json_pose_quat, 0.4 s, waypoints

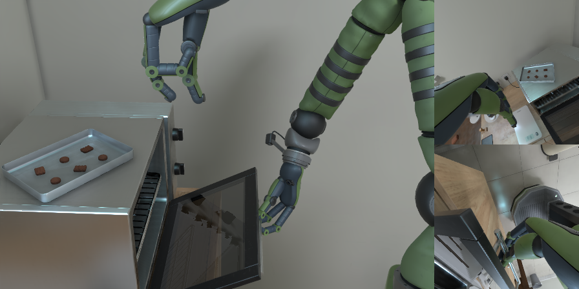R 402 -347 886, 65 71 -28, -39 -1 -92, 0, tips 11 34 147, 23 42 142, 7 57 145. L 511 -96 1289, 0 0 -100, -100 0 0, 7, tips 17 -26 146, 15 -61 144, 6 -34 82. Camera 439 462 1526, 5 -87 -49, -100 -6 0
{"right": {"position": [0.402, -0.347, 0.886], "rotation": [0.584, -0.696, 0.394, -0.137], "gripper": 0.000, "thumb": [0.011, 0.034, 0.147], "index": [0.023, 0.042, 0.142], "middle": [0.007, 0.057, 0.145]}, "left": {"position": [0.511, -0.096, 1.289], "rotation": [0.000, -0.707, 0.707, 0.001], "gripper": 0.007, "thumb": [0.017, -0.026, 0.146], "index": [0.015, -0.061, 0.144], "middle": [0.006, -0.034, 0.082]}}

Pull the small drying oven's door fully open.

{"right": {"position": [0.396, -0.346, 0.814], "rotation": [0.603, -0.690, 0.366, -0.166], "thumb": [0.022, 0.050, 0.145], "index": [0.020, 0.032, 0.136], "middle": [0.005, 0.040, 0.136]}, "left": {"gripper": 0.006, "thumb": [0.016, -0.020, 0.145], "middle": [0.006, -0.034, 0.083]}}
